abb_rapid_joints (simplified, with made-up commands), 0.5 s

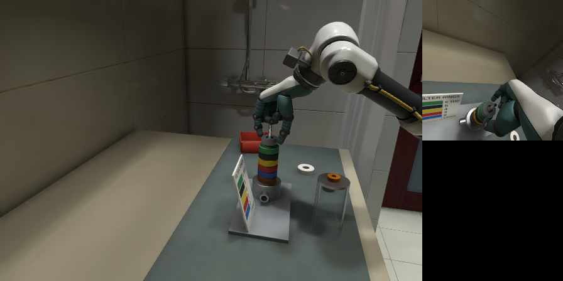R joints 32 0 88 -24 -90 47, 575 -294 171, 10 8 -99, 63 -78 0, 26, tips 15 19 124, 15 75 125, 6 44 73, -10 40 64, -21 38 59. Torso joints 448. Base. Camera 718 346 410, -2 -93 -37, -100 2 -1
MoveAbsJ [32.4,-0.3,87.7,-24.1,-89.9,46.9], v10, fine, tool0;
g_MoveTo 25.5;
Set_thumb [14.7,18.9,124.3];
Set_index [14.9,75.3,124.9];
Set_middle [6.5,43.6,73.5];
Set_ring [-10.2,40.3,64.5];
Set_little [-21.3,38.5,58.5];
Set_torso [447.5];
Set_base [0.0,0.0,0.0];

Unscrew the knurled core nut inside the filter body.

MoveAbsJ [49.2,-5.3,53.7,-42.0,-109.2,104.9], v300, fine, tool0;
g_MoveTo 26.0;
Set_thumb [14.5,18.8,124.4];
Set_index [14.9,75.1,124.8];
Set_middle [6.5,43.7,73.7];
Set_ring [-10.2,40.4,66.2];
Set_little [-20.9,38.5,58.9];
